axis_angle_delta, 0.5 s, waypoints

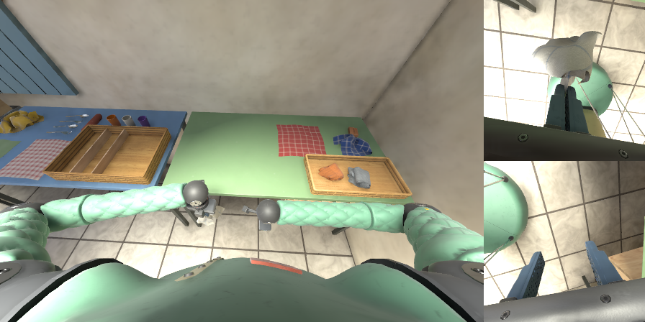R 385 -98 789, 17 0 -98, 98 -5 17, 56. L 394 163 847, 0 0 -100, -14 -99 0, 2. Base. Head 0 52. Camera 134 1 1577, 61 0 -79, 0 -100 0

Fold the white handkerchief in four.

right position: 0.0 0.0 4.8
left position: 0.0 0.1 4.9; gripper: 0.0
base: 0.0 0.0 0.0
head: 0.1 0.0
